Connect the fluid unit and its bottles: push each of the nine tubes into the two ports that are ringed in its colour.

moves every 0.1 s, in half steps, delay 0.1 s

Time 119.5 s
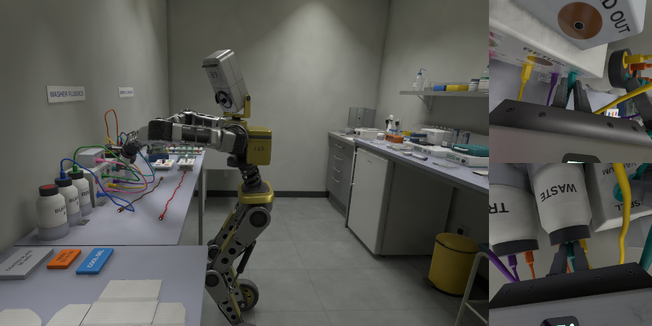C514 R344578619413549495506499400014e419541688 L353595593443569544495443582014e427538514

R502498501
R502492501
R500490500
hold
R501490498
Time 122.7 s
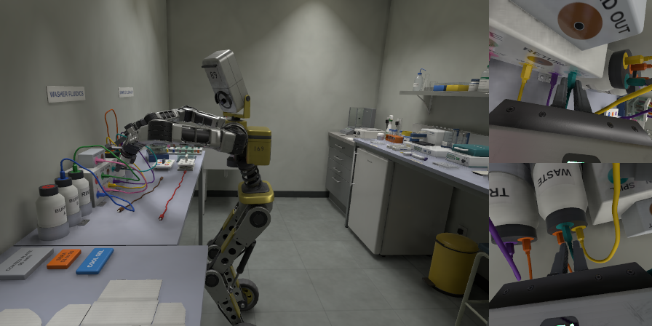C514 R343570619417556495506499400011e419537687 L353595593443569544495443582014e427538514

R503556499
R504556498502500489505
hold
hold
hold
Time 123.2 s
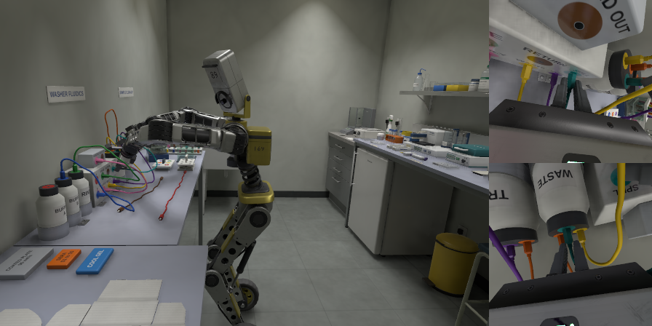C514 R343572619415553495505499400013e419538687 L353595593443569544495443582014e427538514

hold
R502530497
R500510496e500488493
R500500496e500488493
R500494496500498496500e501492498
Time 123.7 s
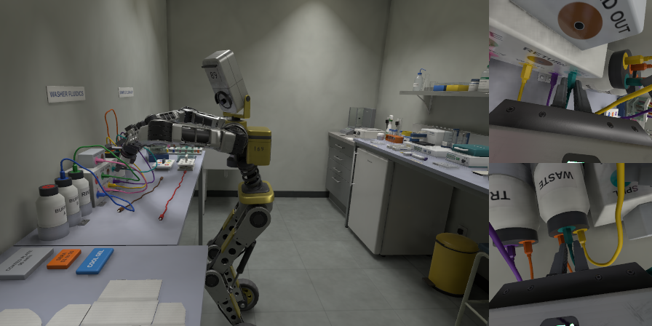C514 R343572619417556495505500400013e419537687 L353595593443569544495443582014e428538514

hold
R501494498
hold
hold
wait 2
R503490499
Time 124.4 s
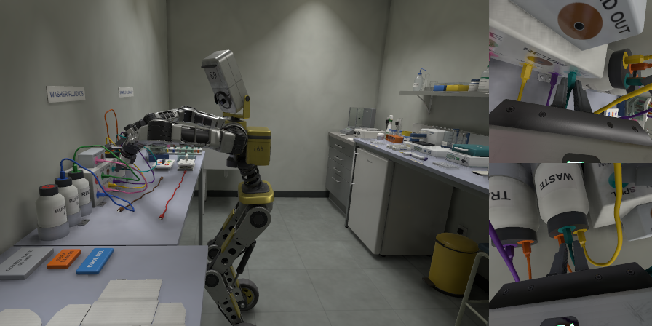C514 R343572619419558495506500400013e419536686 L353595593443569544495443582014e428538514

hold
hold
hold
hold
R504498500500500500513 L503500499500500500510
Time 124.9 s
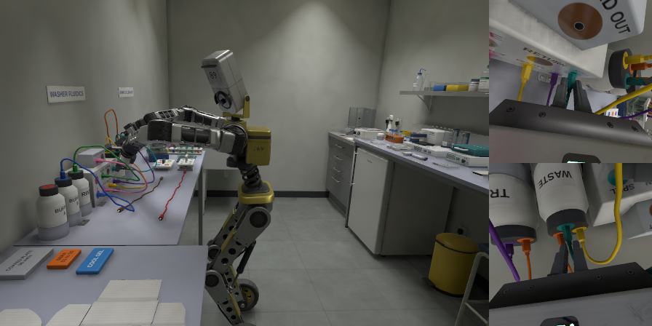C514 R343570619418558495506499400010e419536686 L353595593443569544495443582014e428538514

hold
hold
hold
R503500502 L503496499
R520488502 L513484489
R534478501503498499504 L522470483498500499503
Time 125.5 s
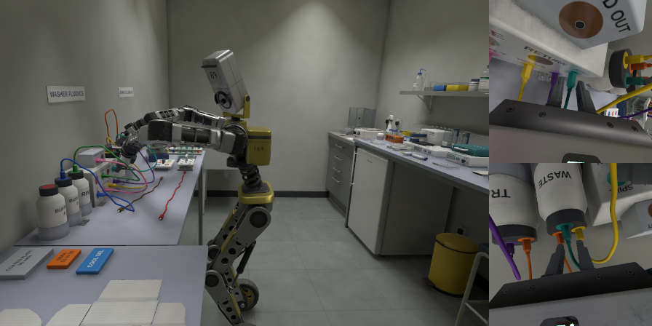C514 R343570619419558495506499400024e419536687 L354594593443569544495443582024e428538513

R532482500510492494500 L521468487497494498500
R527492502516484489500 L517472494493488496500
R535500504521478484500 L524470495490484494500
R546502504524476484479 L538462495489482496481
R551504504525476485500 L551464493489482496500
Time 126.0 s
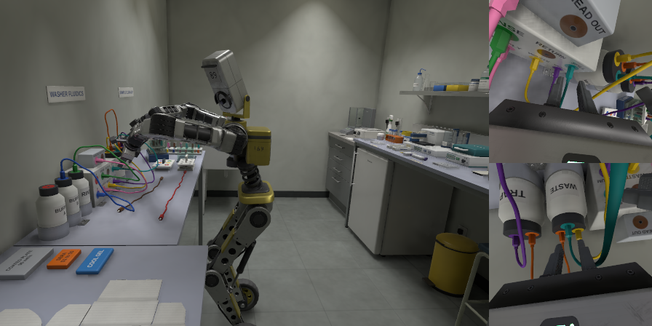C514 R352567619424564493517509402028e422531690 L359587590442573536487447584027e431532511

R550508506526476483500 L556476491490482494500
R549510508526476483500e511480509 L556484491490482494500
R549508508524476484500e511476504 L559490491490482494500
R549502508524478484500e510480503 L560494489488482493500
R548496510525478482500 L560498489487482495500
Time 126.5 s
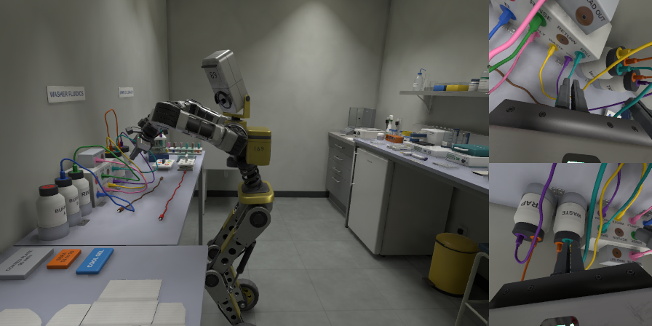C514 R366568621436576493542527413004e425526693 L374580587441578519470457585005e434522512

R548494510526476483500 L559502486489482496500e507468516
R549498511526476483500 L560504484490482494500
R548504512524476484500 L559506483488482493500
R546512513524476484500 L557508482488482493500
R542520515525476482500 L556512480490482494500
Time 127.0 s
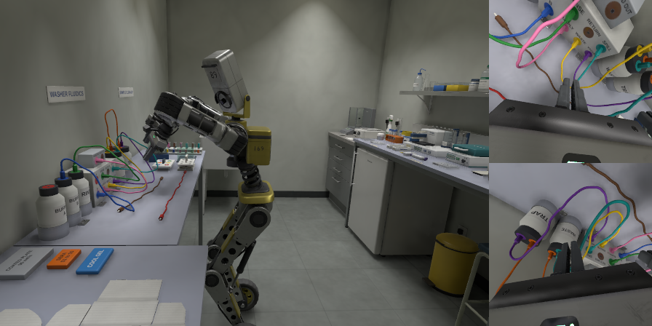C514 R379568624450586500564537433004e427522693 L391580583443582500453468583005e436515516

R542524515526476483500 L555514477490480494500
R538528518526476483500 L553516473490480494500
R535530519524478484500 L549518471488482493500
R533534519524478484500 L544522465488482493500
R531538518526476483500 L538526460489482496500e500494507
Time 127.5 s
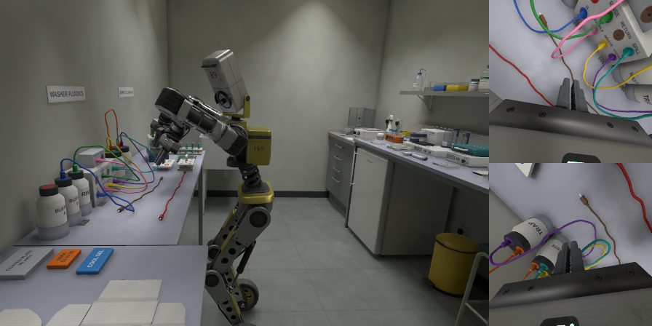C514 R390575628463592511583538459004e426522693 L406584577450584482438479576005e435512520

R528540516526476483500 L531530455489482496500
R525540517524476484500 L523530453490482494500
R522540518524476484500 L516532449488482493500
R520542517526476483500 L510534448488482493500
R517546515526476483500 L506536450490482494500
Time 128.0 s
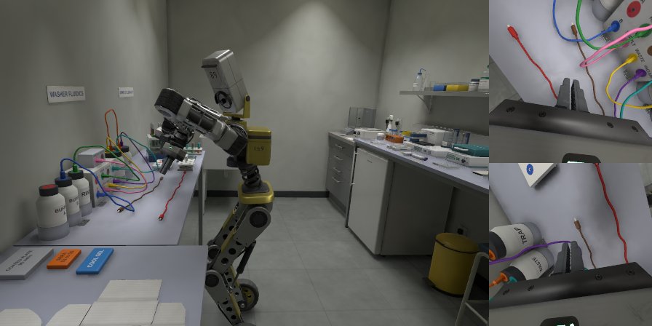C514 R397584633472593524594532485004e424525690 L413591566457584467426489566005e435513520

R513546513524476484500 L503536451490482494521
R510548511524476484500 L503536451491484495500
R507548509525478485500 L504538454493486496500
R501546505525478485500e484514460 L505538459e500516488
R498540503524476484500 L510534467e504514486
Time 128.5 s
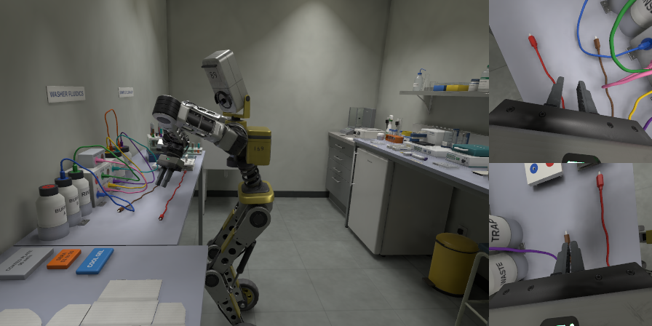C514 R401598637480588542598515516004e419530683 L415602551469582452415500553026e433519516

R497530501521478484500 L510524478e502520485
R497518501518482490500 L509516489e498524487
R498508499510490494500 L506508494e500514493
Le501504498
R500500500
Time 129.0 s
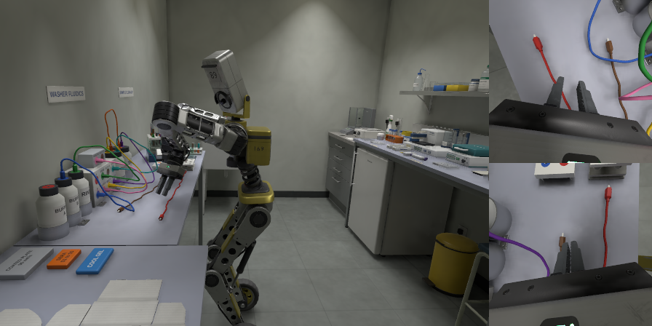C514 R401605637481582554594500534004e416532674 L417608545470582451415500553026e433523512

hold
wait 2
R500502500
R498504499
hold
R500502500
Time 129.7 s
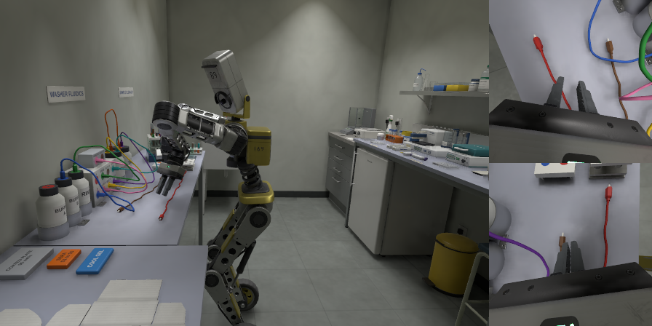C514 R400606637481582554594500534004e416533674 L417608545470582451415500553026e433523512

hold
hold
R488508505500494500523
R475518511500488500500
R470528512500484500500
R470534512500482500500
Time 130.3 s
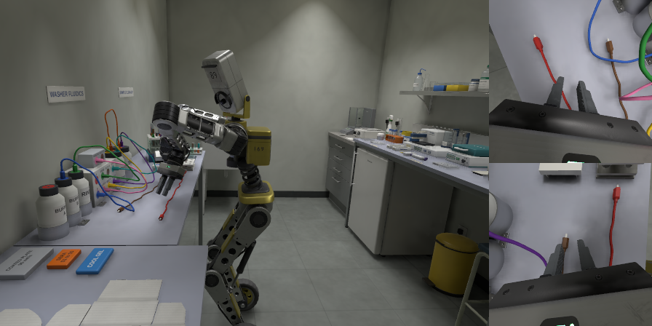C514 R397608639478582553592500539027e416534675 L417608545470582451415500553026e433523512

R475538511500482500500
R482540508500486500500
R489532503499492502500
R496524502
R500518500
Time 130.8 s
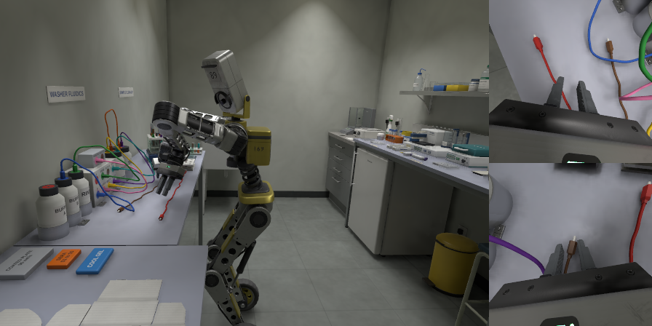C514 R392617641472582550587500550027e416539677 L417608545470582451415500553026e433523512

R500516500
R500510500
R500504500
R500504500500500500473
hold
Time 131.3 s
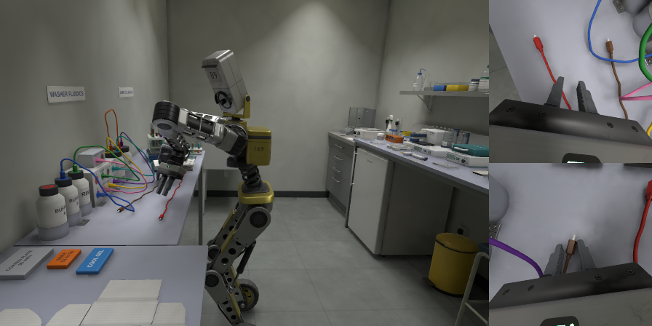C514 R392620641471582550587500550027e415540676 L417608545470582451415500553026e433523512

hold
hold
hold
hold
R509496505
R519484511500502500500
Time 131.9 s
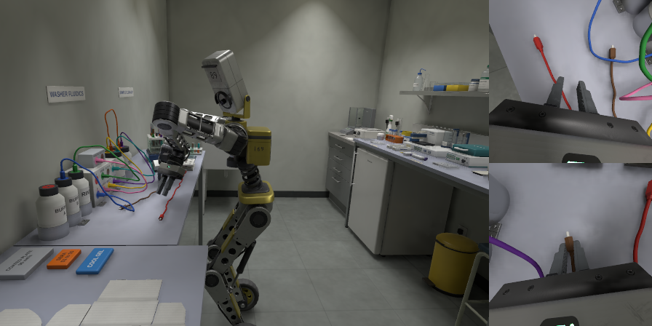C514 R392620640471582550587500550014e415540676 L417608545470582451415500553026e433523512

R532470521500512500500
R546464529501522498500 L501498503498500499500
R550466537501530498500 L502496513495500492500
R553472540500534500500 L504490525491502483481
R555478541500534500500 L504482544490506478500
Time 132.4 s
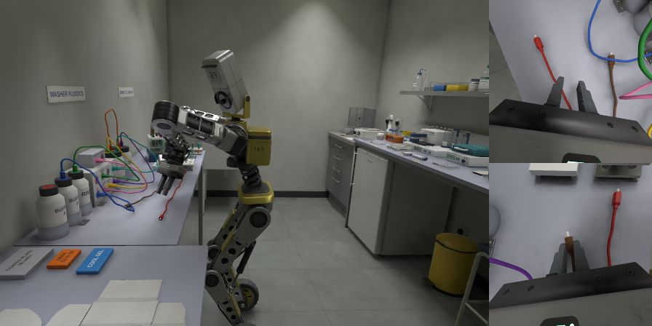C514 R401613647479582553593500537014e418536682 L417608547472582450415503553026e432523514

R556482542500534500500 L502476559491508481500
R558486543501534498500 L497478568498508496500
R555490544501534498500 L490482568505508515500
R554494546500534500500e523492539 L477490563511506520500
R556498547500534500500e526496546 L464498558512504519500
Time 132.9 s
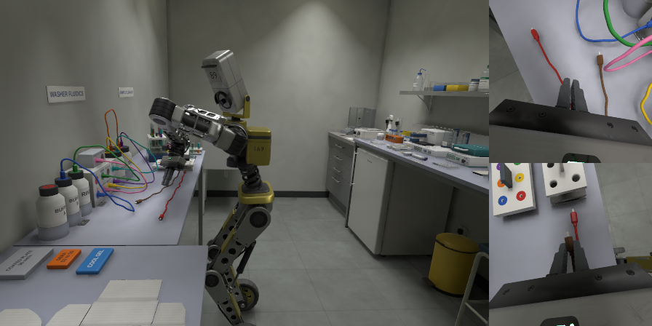C514 R417608658497582557600500506014e422535693 L417602562474581448419511558004e427521529

R554502546500534500500 L449510544507502511500
R553508548501534498500 L440518532
R546516543501532498500 L439524517
R540522538500526500500 L447524508
R526522527500514500500 L461520500
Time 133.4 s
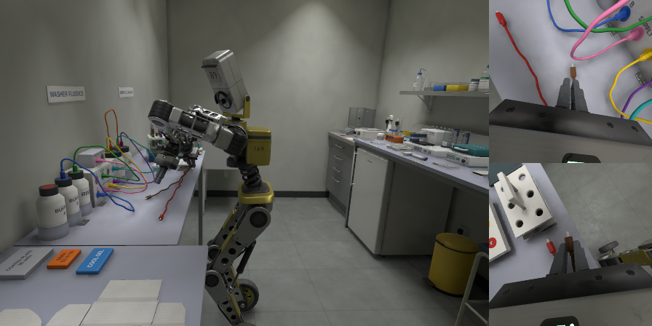C514 R431610671515582555597500474014e430536707 L403605573466582453420501559004e423524536

R511518516 L475514499
R503510506 L487506499
hold
hold
hold
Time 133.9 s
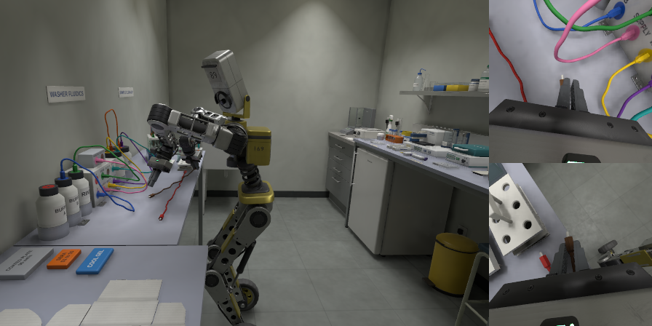C514 R435614675518582554595500468014e433539711 L397608573466582453420501560004e422527537

hold
L505508496502498501521
L507518492502496501500
L507526492500494500500
R500500500 L506530494500494500500
L505530496500494500500
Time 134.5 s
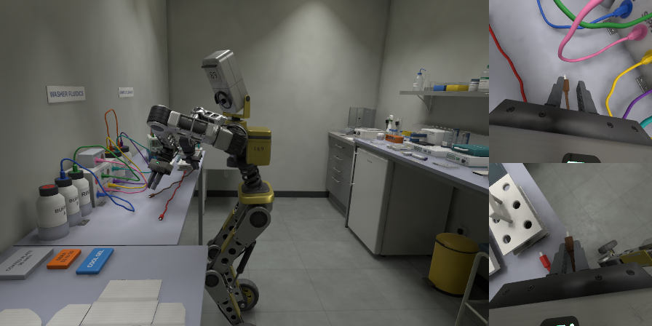C514 R435614675518582554595500468014e433539711 L398612572467582453418500557025e422529537

L502530497
L501524498500498500500
L500516500
L500514500
L500514500
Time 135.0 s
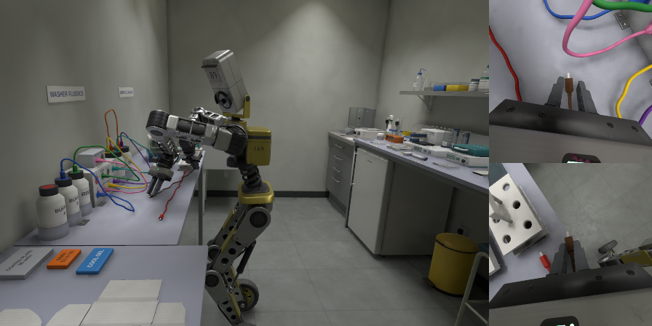C514 R435614675518582554595500468014e433539711 L398619571468582452416500555025e420533538

L500510500
hold
hold
L500504500503500499475
hold
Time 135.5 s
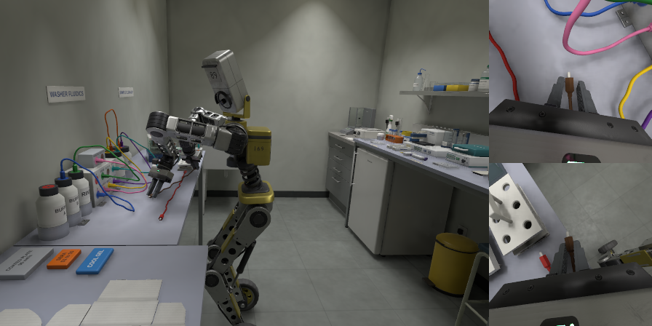C514 R435614675518582554595500468014e433539711 L398620571468581452416500555025e420534539

hold
L500504500500500500500
hold
hold
L503498502
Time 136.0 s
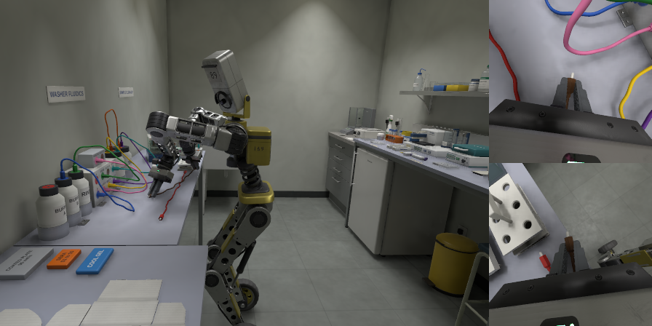C514 R435614675518582554595500468014e433539711 L399620571468582452416500555014e420534538

L510492503e502488504
L517480503500504500500
R500498500 L523470504500510500500
R499486497 L524466503502514501500
R497468494500498500500 L524466503502514501500
